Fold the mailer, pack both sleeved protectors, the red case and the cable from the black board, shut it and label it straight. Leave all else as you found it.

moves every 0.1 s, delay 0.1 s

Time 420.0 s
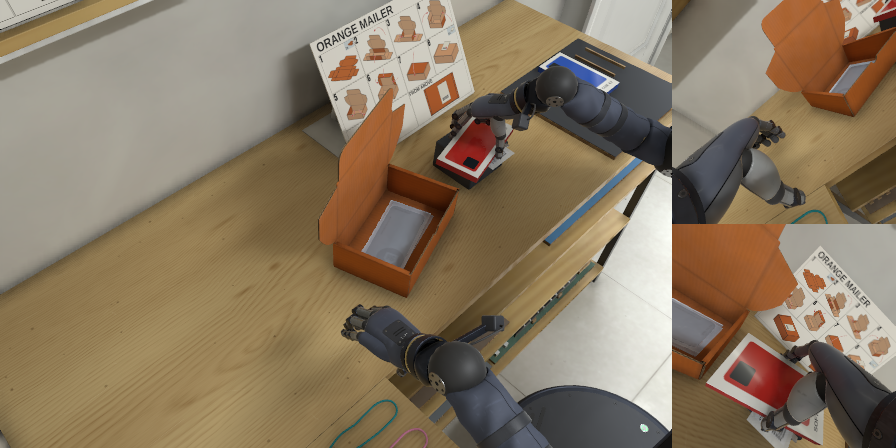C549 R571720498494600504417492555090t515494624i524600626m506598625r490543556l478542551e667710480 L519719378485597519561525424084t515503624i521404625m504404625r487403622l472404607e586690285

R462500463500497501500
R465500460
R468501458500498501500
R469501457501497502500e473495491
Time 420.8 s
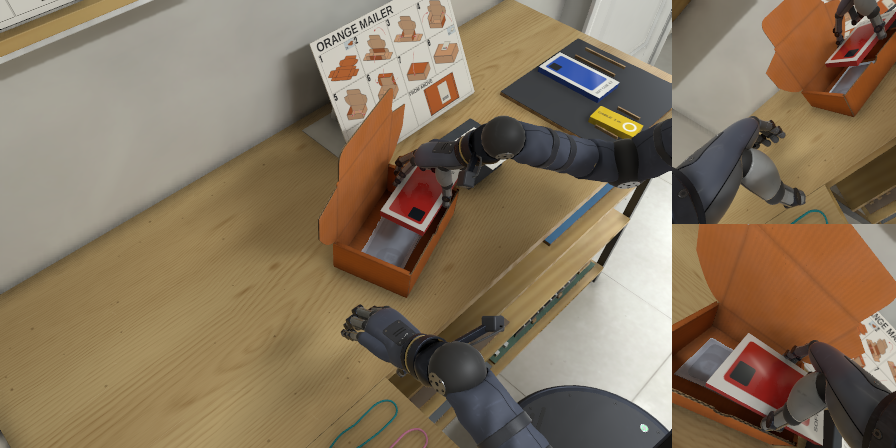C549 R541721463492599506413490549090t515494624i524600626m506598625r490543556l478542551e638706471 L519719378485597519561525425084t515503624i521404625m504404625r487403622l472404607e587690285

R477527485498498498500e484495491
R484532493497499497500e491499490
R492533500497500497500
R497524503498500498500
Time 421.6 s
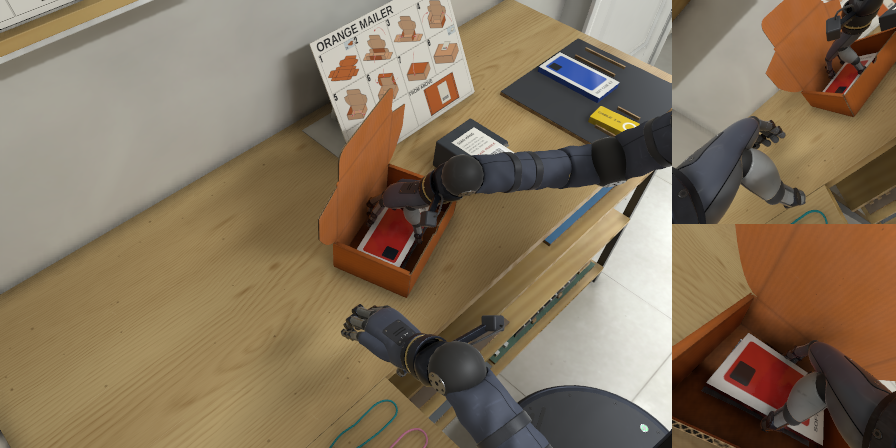C549 R530741456498600501412498547090t515494624i524600626m506598625r490543556l478542551e629704468 L519719378485597519561525424084t515503624i521404625m504404625r487403622l472404607e586690285

hold
hold
Rt500514502i500493502m500490500
Rt500505501i500498501m500497500
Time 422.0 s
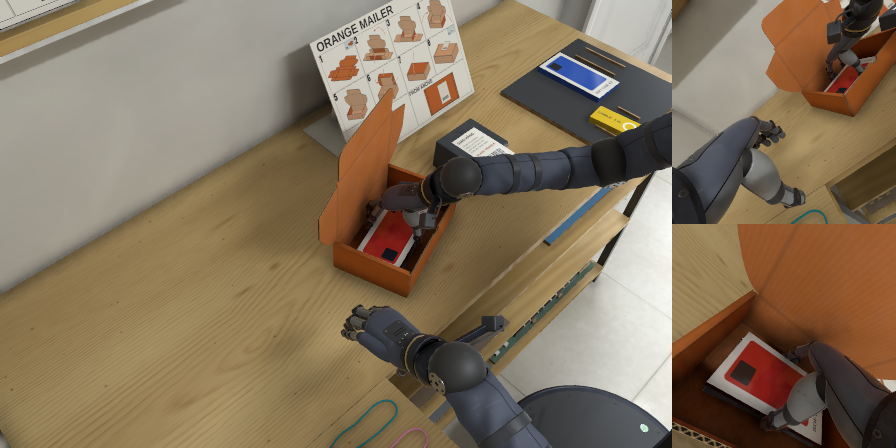C549 R530742456499600501411499546090t515494624i524600626m506598625r490543556l478542551e630704467 L519719378485597519561525424084t515503624i521404625m504404625r487403622l472404607e586690285

Rt500499500i500501500m500501500
Rt500498500i500501500m500502500
Rt500498500i500502499m500503500
Rt500498499m500504500
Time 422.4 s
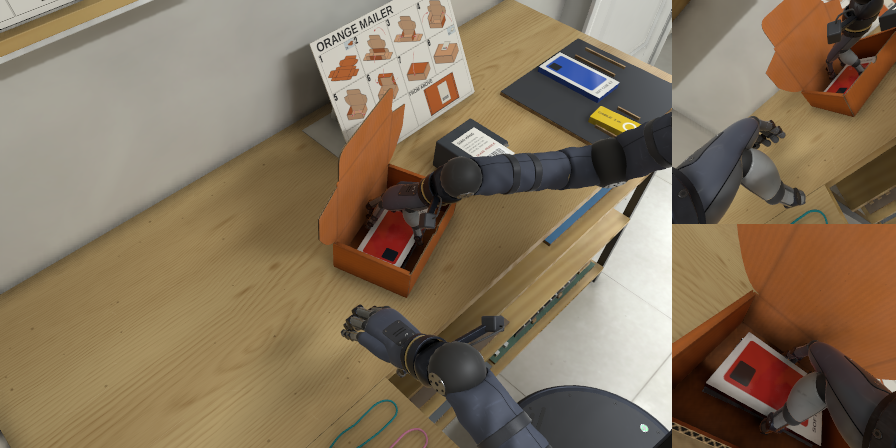C549 R530742456499600501411498546095t515491624i524602626m506600625r490543556l478542551e630704467 L519719378485597519561525424084t515503624i521404625m504404625r487403622l472404607e586690285

Rt500497499i500503499m500505500r500498504l500499501
Rm500504500r500499504l501498505
Rr500498507l500499504
Rr500500504l500499503
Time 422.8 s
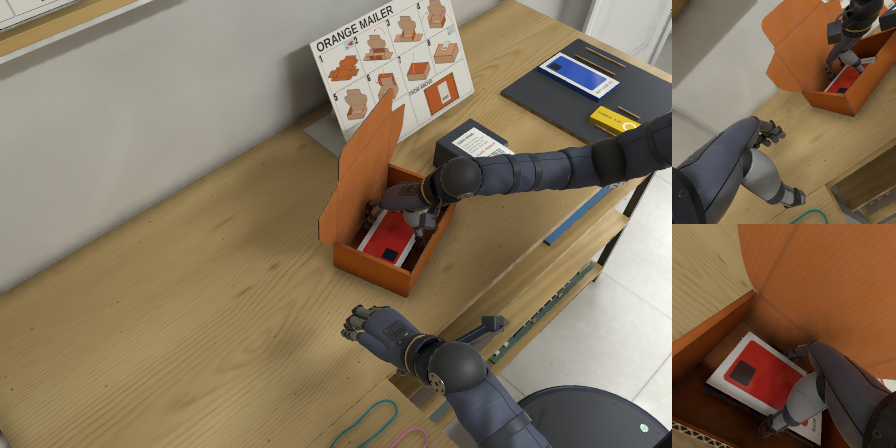C549 R530742456499600501411499546096t515488623i524605624m506605626r490542559l478540553e630704467 L519719378485597519561525424084t515503624i521404625m504404625r487403622l472404607e586690285

Rr500500503l500500502
Rr500500502
Rr500500502l501500502
Rr500500502
Rr500500502l500500502
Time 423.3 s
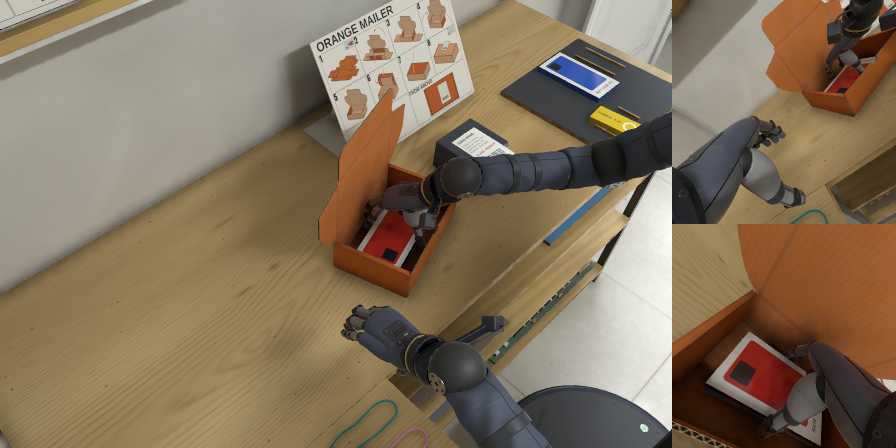C549 R530742456499600501411499546096t515487623i524605624m506606626r490541565l479540558e630704467 L519719378485597519561525424084t515503624i521404625m504404625r487403622l472404607e586690285

Rr500499501
Rr500499501
hold
R500498500t500501500l501499501
R501486500501500502500
R502471499502501504500
R507460500502502504500
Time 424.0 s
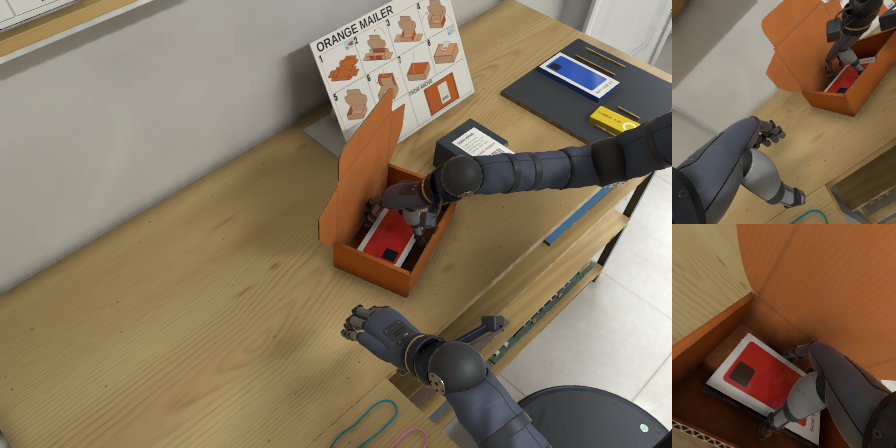C549 R530739456498600501411497546096t515487623i524605624m506606626r490540566l479539560e630704468 L519719378485597519561525424084t515503624i521404625m504404625r487403622l472404607e586690285

R513456503502504504500
R525466513502510503500e510499515
R536481522502515501500e519502518
R538493533501517500500e524504517
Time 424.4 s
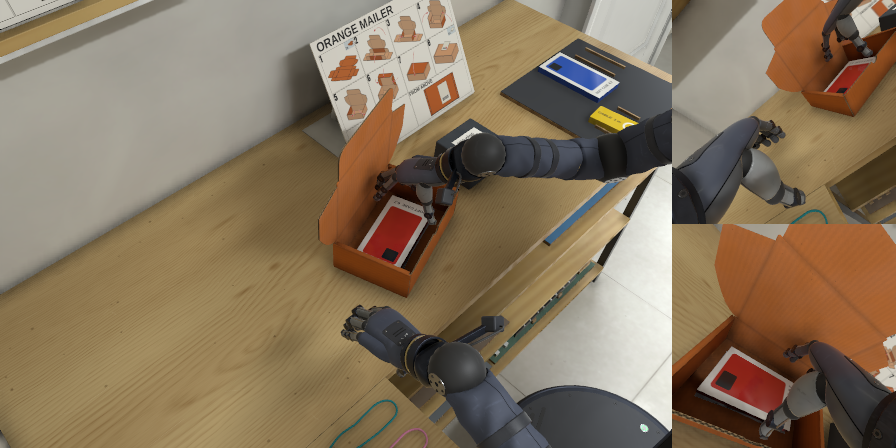C549 R536723458492600505416490553096t515488623i524605624m506606626r490540566l479539560e632703472 L519719377485597520561525425084t515503624i521404625m504404625r487403622l472404607e586690285

R536498540499517499500
R534499543499516499500
R533499543500516499500
R535499541500516499500
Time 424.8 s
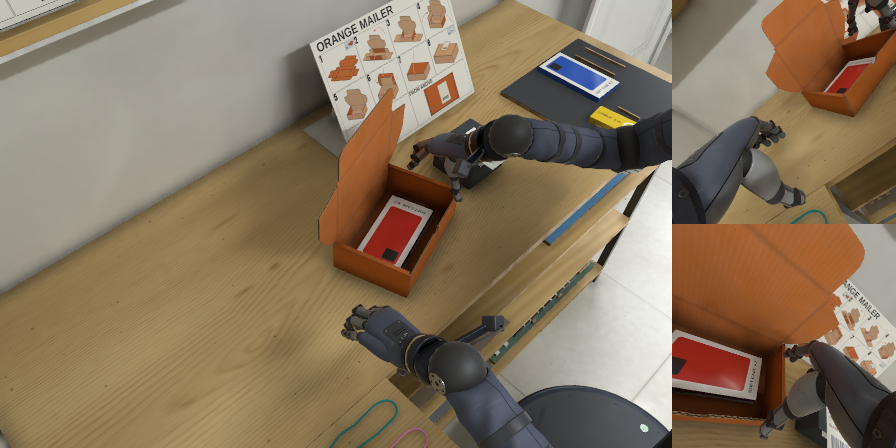C549 R551720475493600506432490572096t515488623i524605624m506606626r490540566l479539560e643705479 L519719378485597519561525424084t515503624i521404625m504404625r487403622l472404607e586690285

R538499538500516499500e527500514
R542499534501517500500e530500512
R545499529502517501500e533502509
R547499524503517502500e535502506
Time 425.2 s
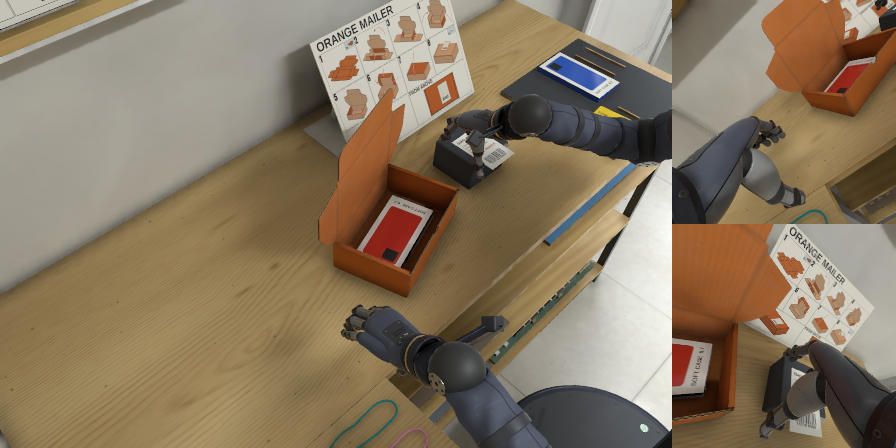C549 R568720492494600508451490587096t515488623i524605624m506606626r490540566l479539560e655705484 L519719378485597520561525424084t515503624i521404625m504404625r487403622l472404607e587690285

R549498521503517502500
R550498519503517502500
R550499519503517502500
R550499519502517502500
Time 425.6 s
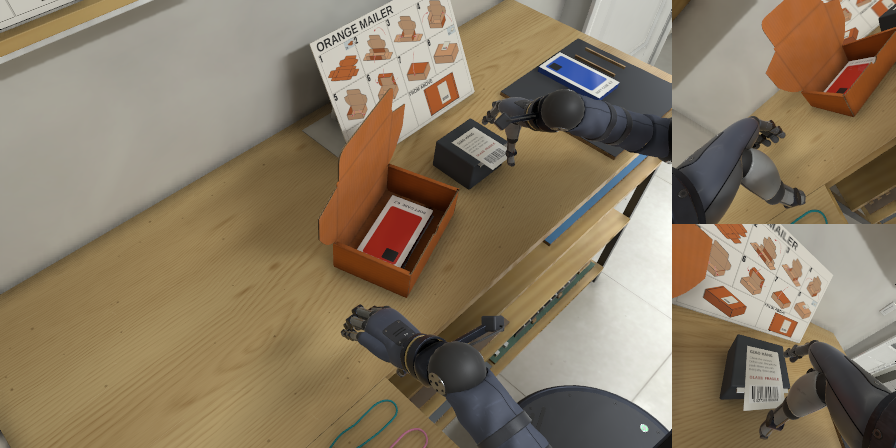C549 R589719502493599514475485596096t515488623i524605624m506606626r490540566l479539560e672706486 L519719378485597520561525424084t515503624i521404625m504404625r487403622l472404607e586690285

R550499519502517502500
R551500518503517502500e540492499
R551499518503516502500
R550499519503516502500
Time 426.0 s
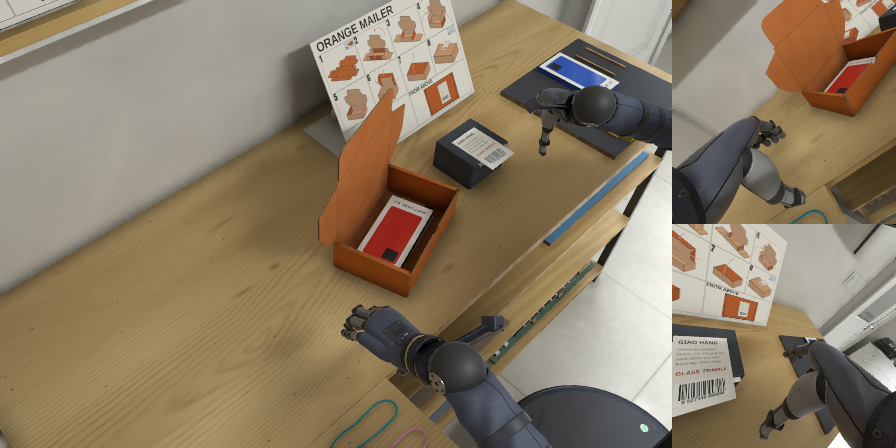C549 R611718510493598519501481598096t515488623i524605624m506606626r490540566l479539560e689704486 L519719378485597520561525424084t515503624i521404625m504404625r487403622l472404607e586690285

R550499519503517501500
R550499519503517501500
R550499519503517502500e535489486
R550499519502517502500e533489484
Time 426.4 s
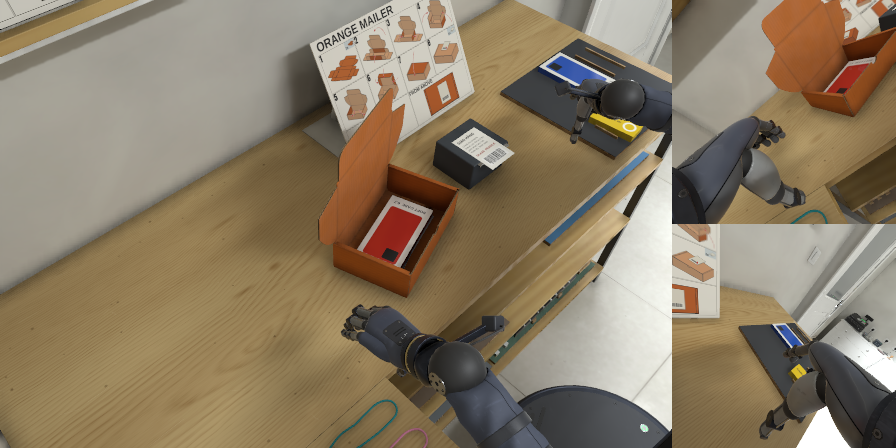C549 R633717519495597524526478594096t515488623i524605624m506606626r490540566l479539560e706700482 L519719378485597520561525424084t515503624i521404625m504404625r487403622l472404607e586690285

R550499519502517502500e529491481
R550500518503517502500e526494478
R550500518503517502500e523495477
R550499519503517502500e519496477
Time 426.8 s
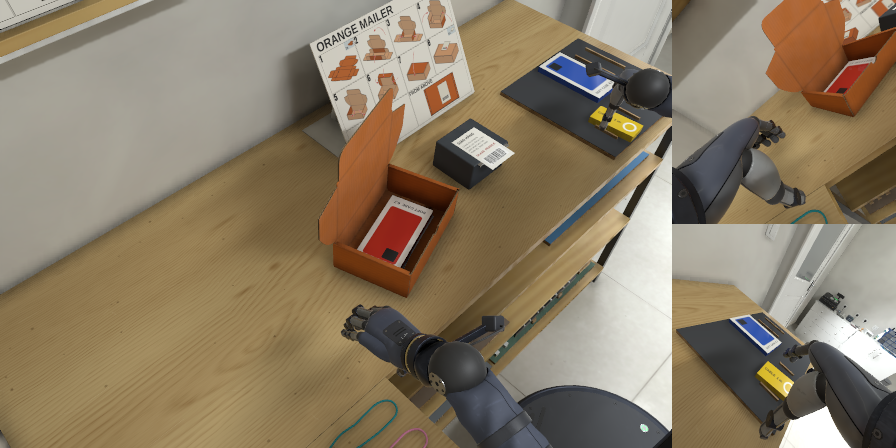C549 R654717528498596528549476584096t515488623i524605624m506606626r490540566l479539560e719696474 L519719378485597519561525424084t515503624i521404625m504404625r487403622l472404607e587690285

R547499518503516502500e514497479
R530500511502510501500e508498488
hold
hold
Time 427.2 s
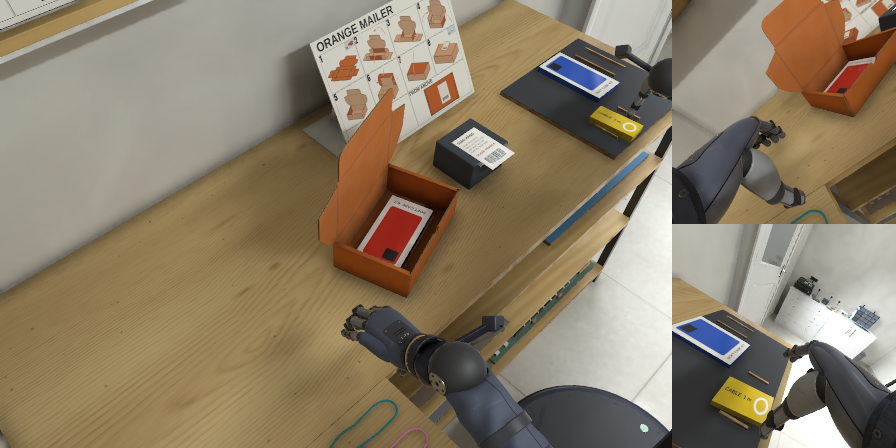C549 R673716535501595532566476571096t515488623i524605624m506606626r490540566l479539560e726694465 L519719378485597520561525424084t515503624i521404625m504404625r487403622l472404607e586690285

hold
hold
R501512501494501500500t500507502i500494501m500496500
R501523502488501500500t500514502i500486501m500488500
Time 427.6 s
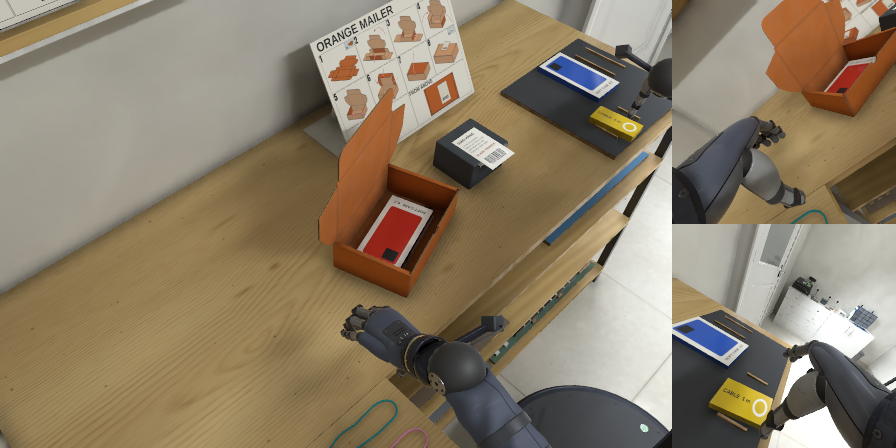C549 R673716535501595532566475570096t515488623i524605624m506606626r490540566l479539560e726694466 L519719378485597519561525424084t515503624i521404625m504404625r487403622l472404607e586690285

R500527502486500501500
R500527502486500501500i500496500m500496500e495503504
R501527502486500501500t500503500i500499500m500496500e494502506
R501526502487500500500t500499500i500497500r500500499l500500499e494503505
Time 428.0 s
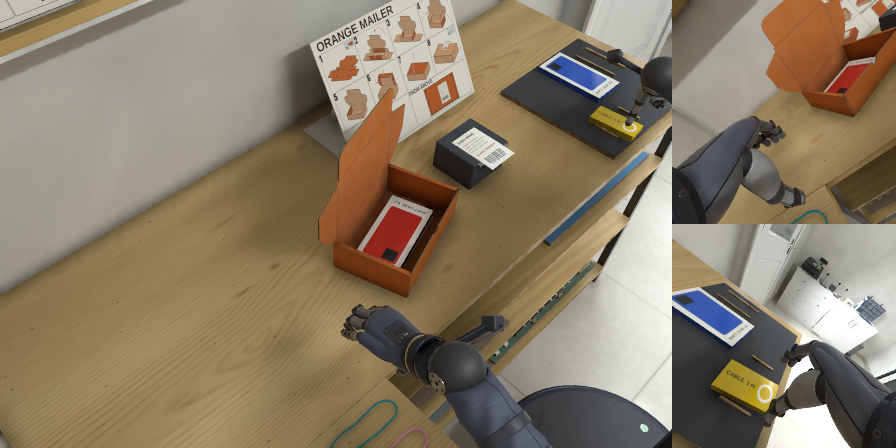C549 R673728535501599513567490573077t515502626i524592626m506595626r490540566l479539560e723696467 L519719378485597519561525424084t515503624i521404625m504404625r487403622l472404607e586690285

R500521501493500500500t500492498i500499500m500497500r499500500l500501500e495503502
R500515501t500499499m500499500r499500500
R500513500t500500499r500500501
R500511500
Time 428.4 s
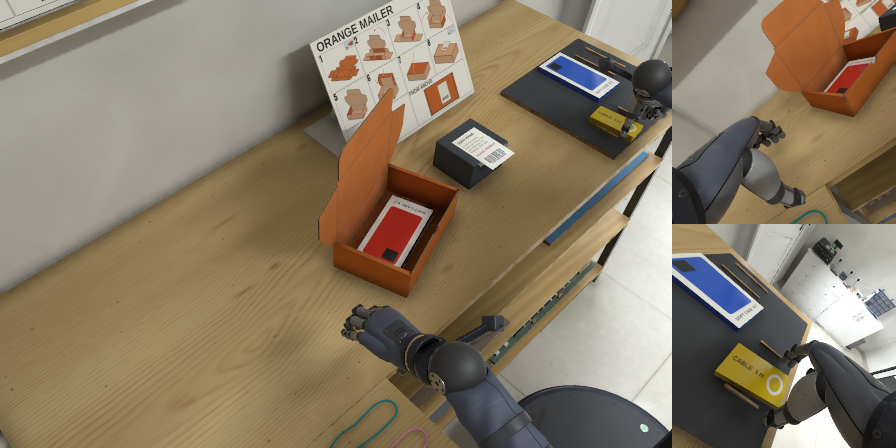C549 R673737535501600501567498574079t515499625i524591626m506592626r490540566l479539560e721698468 L519719378485597519561525424084t515503624i521404625m504404625r487403622l472404607e586690285

R500507499t500505501i500497500m500496500r500500499
Rt500517501i499491500m500490499r500500497l500500498
R500500500t500502500i500499500m500499500r500500499l500499500
Rt500496499i500504500m500504500r500500501
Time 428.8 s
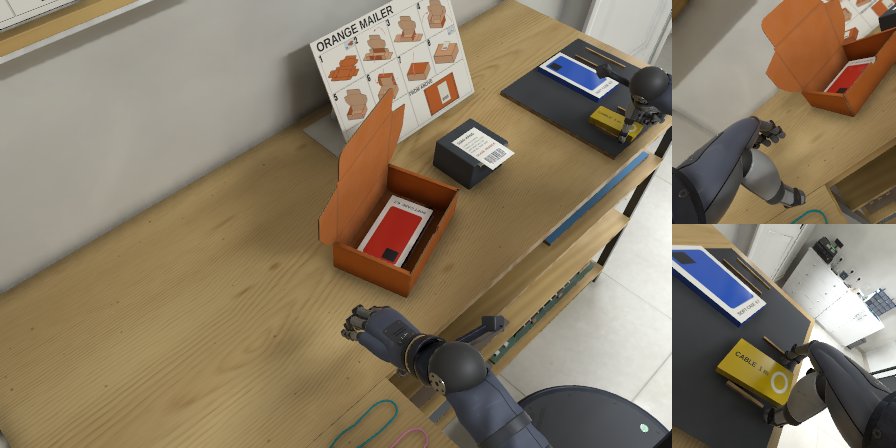C549 R673740535501600502567498574067t515506626i524588626m506588625r490540565l479540559e721698467 L519719378485597519561525424084t515503624i521404625m504404625r487403622l472404607e586690285

Rt500495499i500497500m500496501
Rt500500499i500497500m500495500
Rt500503500
Rt500504500i500496500m500494500
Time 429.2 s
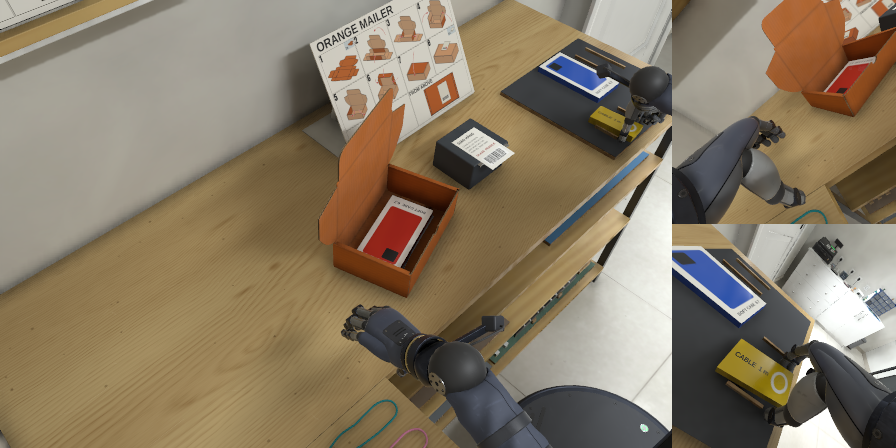C549 R673740535501600502567498574065t515505625i523586626m506585626r490540566l478539560e721698467 L519719378485597519561525424084t515503624i521404625m504404625r487403622l472404607e586690285

Rt500504500m500495500
Rt500504500m500495500
Rt500504500i500496500m500494500
Rt500504500i500496500
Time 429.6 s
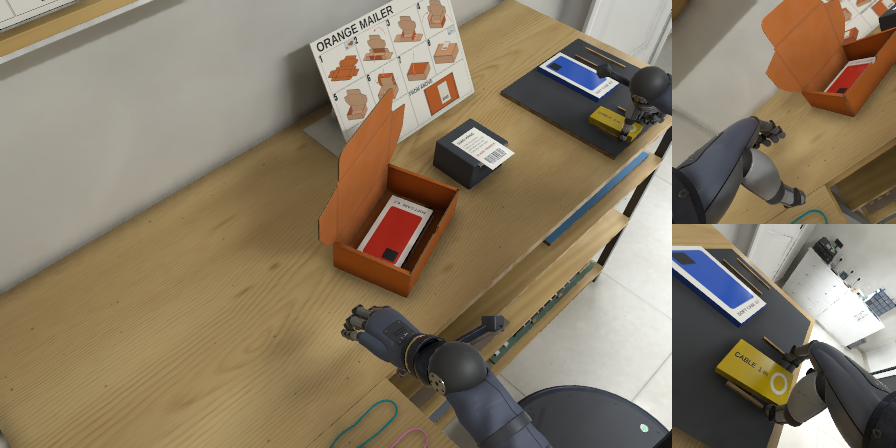C549 R673740535501600502567498574056t515509625i523582626m506579626r490540566l478539560e721698467 L519719378485597519561525424084t515503624i521404625m504404625r487403622l472404607e586690285

Rt499499500i500495500m500499500
Ri500495500
Ri500494500
Rt500504500i500498500m500497499
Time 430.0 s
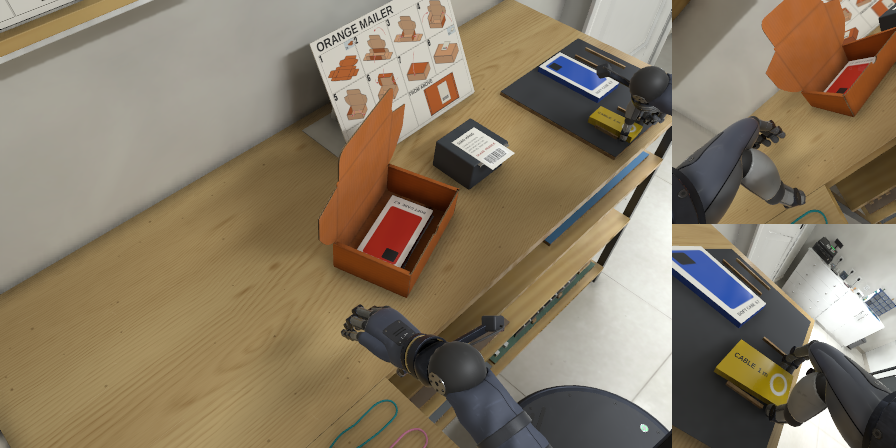C549 R673740535501600502567498574054t515509625i523577626m506578626r490540566l478539560e721698467 L519719378485597519561525424084t515503624i521404625m504404625r487403622l472404607e586690285

Rt501513499i500496499m500493498r500500498l501501498
Rt502521497i499493498m500490497r500500497
Rt502522497i499491498l501500497
Rt501522497i499489498m500488497r500500497l501500497
Ri499488498r500500497
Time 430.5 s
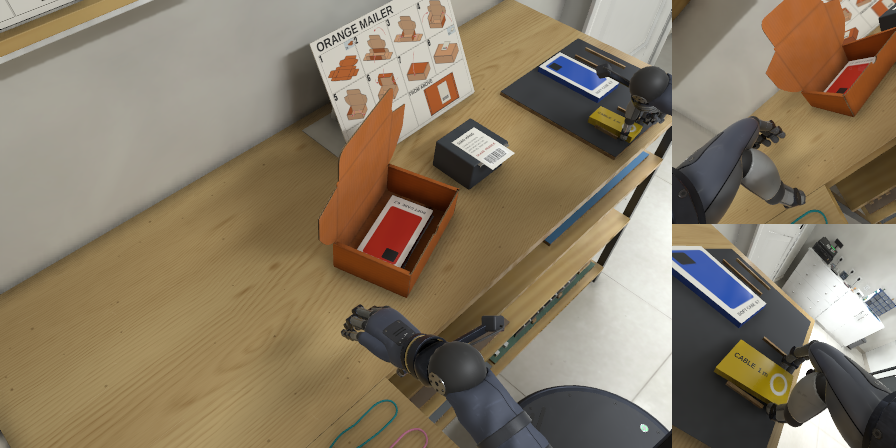C549 R673740535501600502567498574050t516512624i523576625m506576625r490540564l479539558e721698467 L519719378485597519561525424084t515503624i521404625m504404625r487403622l472404607e586690285

Rr500500497l500500498
Rr500500497l500500498
R500499500
R500494500i499489498r500501497l500501498
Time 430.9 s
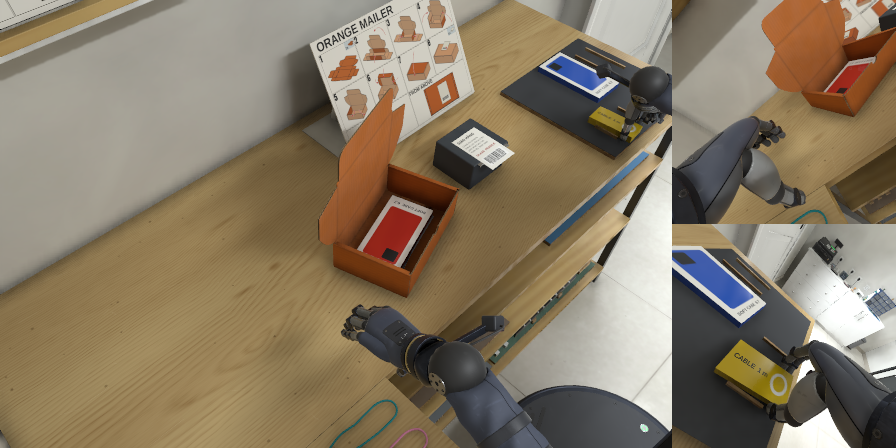C549 R673740535501600502567498574049t515511624i523575625m507575625r490540560l479539555e721698467 L519719378485597519561525424084t515503624i521404625m504404625r487403622l472404607e586690285

R500486500
R500478500
R500474500499500500500r500501498l500501498
R500482500e502495507
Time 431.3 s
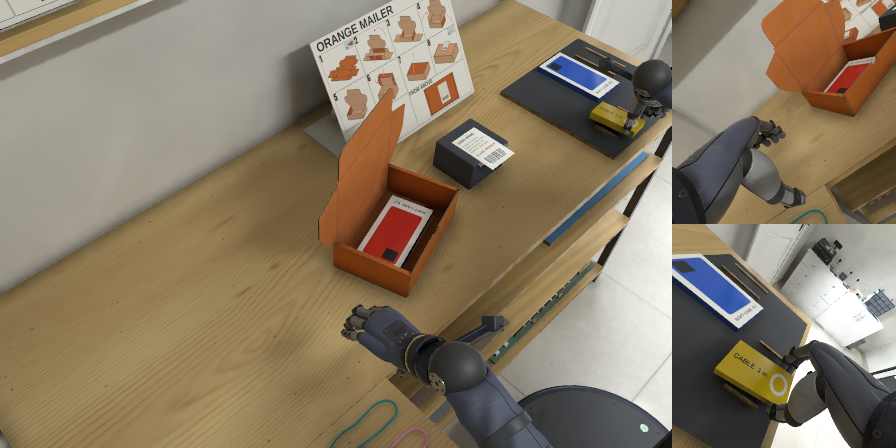C549 R673735535501600502567498574049t515511624i523575625m507575625r490541558l479540553e721698468 L519719378485597519561525424084t515503624i521404625m504404625r487403622l472404607e586690285

hold
Rr499502499l500501500
hold
R500498500
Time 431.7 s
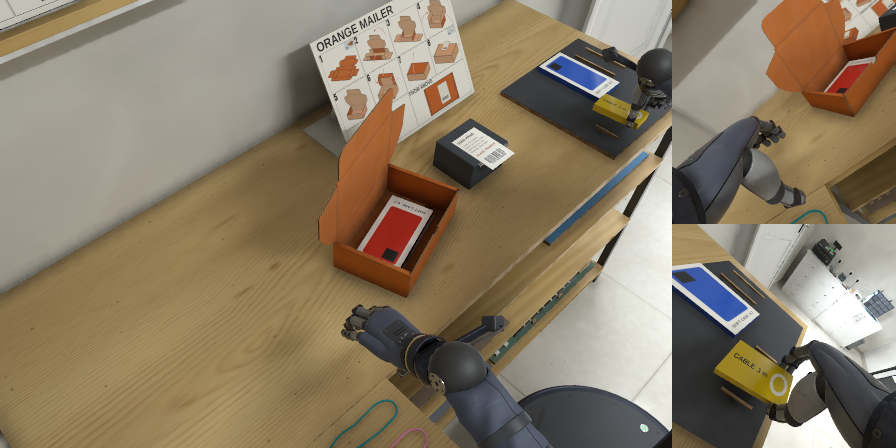C549 R673730535501600501567499574049t515511624i523575625m507575625r490542556l478541551e721696470 L519719378485597519561525424084t515503624i521404625m504404625r487403622l472404607e587690285

R500486500
R497474499500499500500
R481474494501493500500
R464482488501487500500e491497519
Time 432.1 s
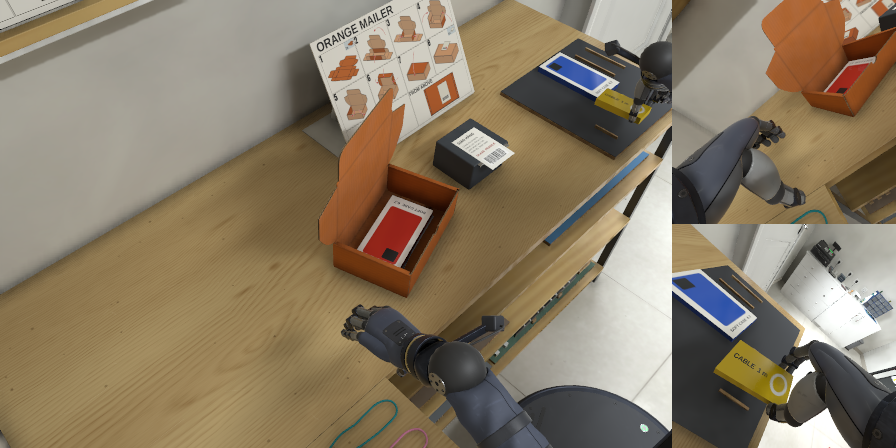C549 R673724535501600501567499575049t515511624i523575625m507575625r490543556l478542551e721696472 L519719378485597519561525424084t515503624i521404625m504404625r487403622l472404607e587690285

R454491485501484500500e487498521
R450497484501483500500e483500521
R450499484501483500500e480501520
R450500484501483500500e477502519
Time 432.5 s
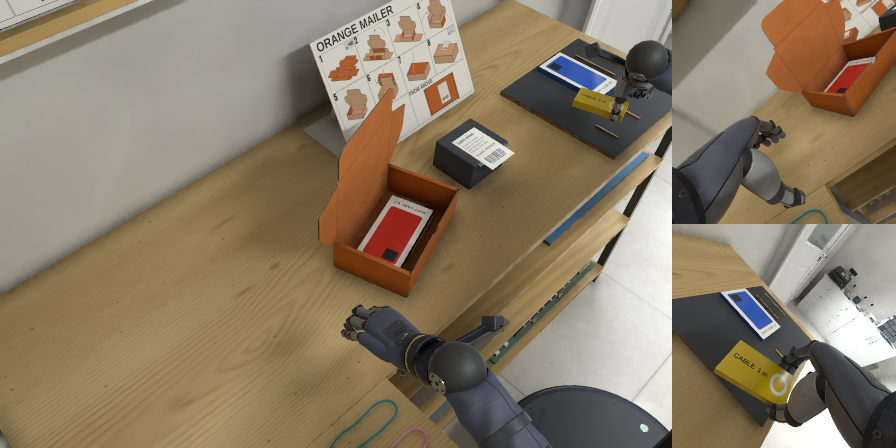C549 R655719529501600503549497587049t515511624i523575625m507575625r490543556l478542551e715695480 L519719378485597519561525425084t515503624i521404625m504404625r487403622l472404607e586690285

R450501484500482501500e474503518
R450500484500482501500
R450500484501482501500
R450500484501482501500
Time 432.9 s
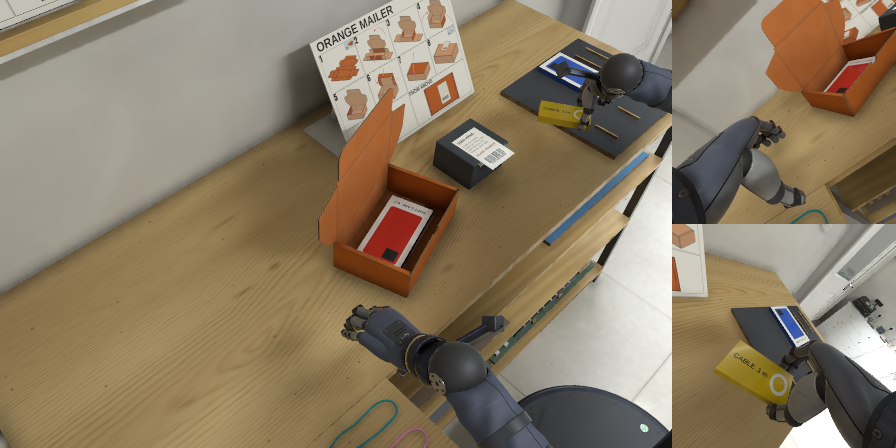C549 R633719522500600504524496597049t515511624i523575625m507575625r490543556l478542551e704696488 L519719378485597519561525424084t515503624i521404625m504404625r487403622l472404607e587690285

R449501483500483500500
R449500483500483500500
R450500484501482501500
R450500484501482501500
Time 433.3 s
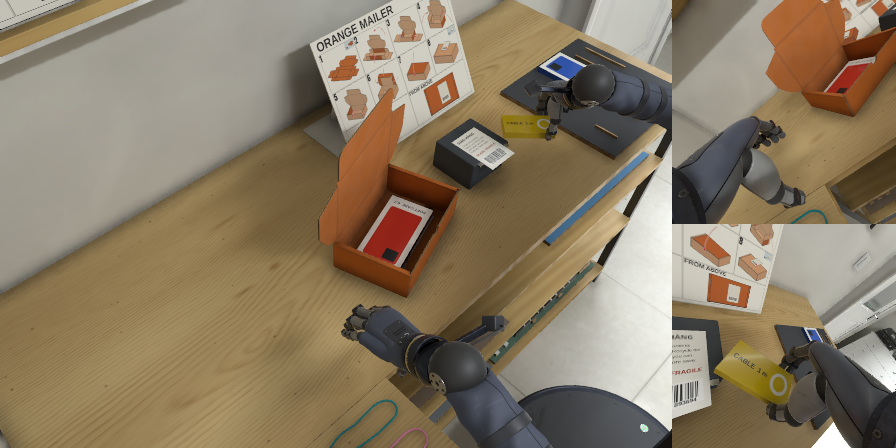C549 R611720514500600506498494600049t515511624i523575625m507575625r490543556l478542551e688699492 L519719378485597519561525424084t515503624i521404625m504404625r487403622l472404607e586690285

R450501483501483501500
R450501483501483501500e466501502
R450500483500482501500
R451500482500482501500
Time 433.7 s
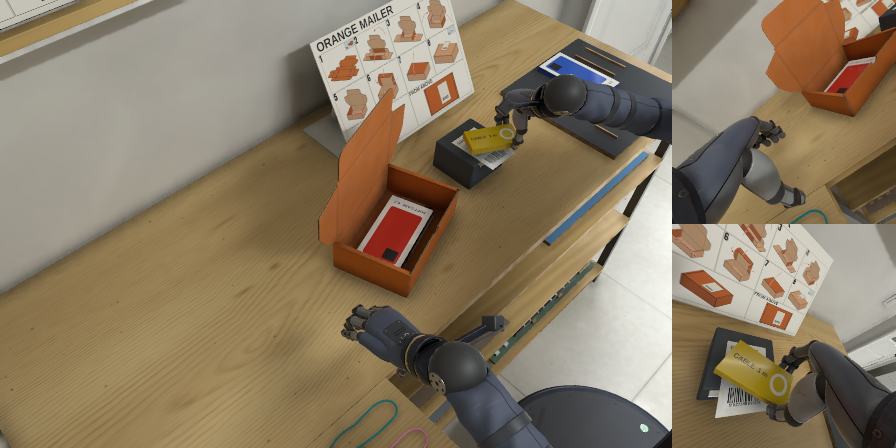C549 R589720507498600507472492596049t515511624i523575625m507575625r490543556l478542551e672701493 L519719378485597519561525424084t515503624i521404625m504404625r487403622l472404607e586690285

R453501477501482501500
R455501472501482501500
R459500467500483501500
R463501463500484501500
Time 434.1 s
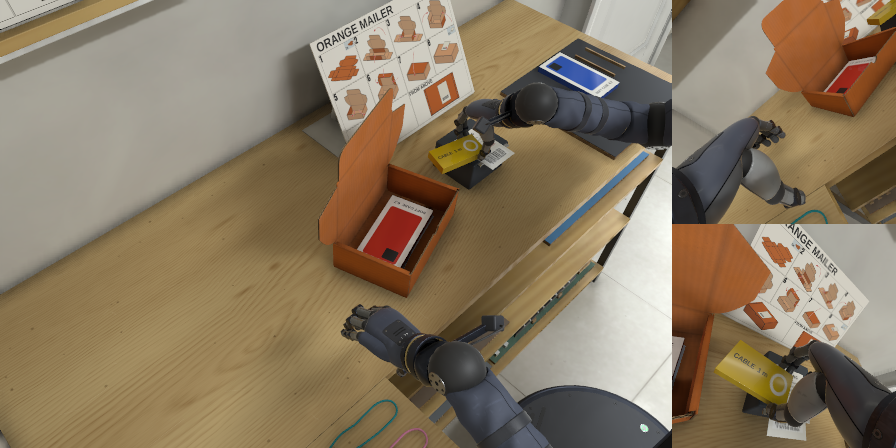C549 R569720497496600508448491585049t515511624i523575625m507575625r490543556l478542551e658701491 L519719378485597519561525424084t515503624i521404625m504404625r487403622l472404607e586690285

R466501460500484501500e475501489
R468501459500484501500e476500489
R469502460500485501500e476500487
R469504461500485501500e477500486
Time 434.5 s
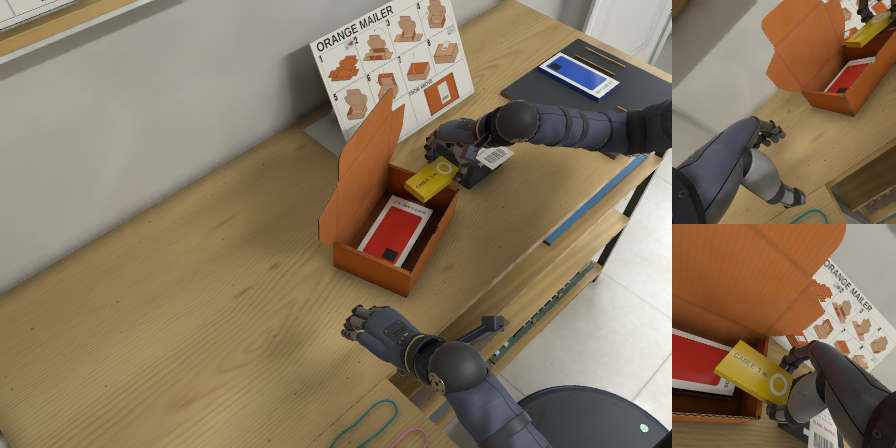C549 R553720480494600507429491570049t515511624i523575625m507575625r490543556l478542551e646702486 L519719378485597519561525424084t515503624i521404625m504404625r487403622l472404607e586690285

R468510468500485501500e480498488
R469518477499486500500
R474525488497489497500
R481528496496493495500
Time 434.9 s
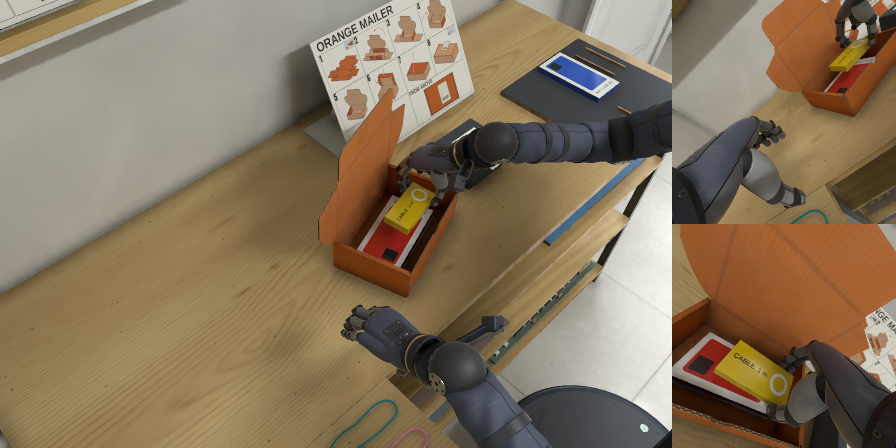C549 R539725466492600506415491552049t515511624i523575625m507575625r490543556l478542551e637701480 L519719377485597519561525425084t515503624i521404625m504404625r487403622l472404607e587690285

R489522500497497497500
R496514501498499499500
R500510501499500499500
R501508501
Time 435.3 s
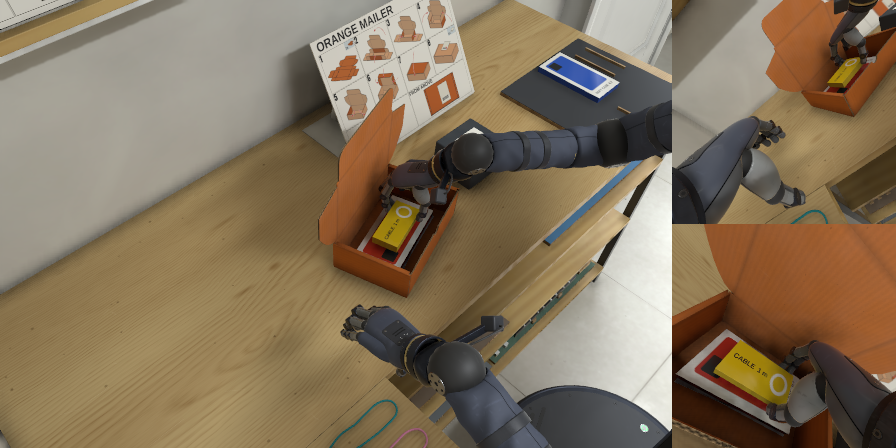C549 R534735464498600501411497546049t515511624i523575625m507575625r490543556l478542551e633700477 L519719378485597519561525424084t515503624i521404625m504404625r487403622l472404607e587690285

R500505501
hold
hold
hold
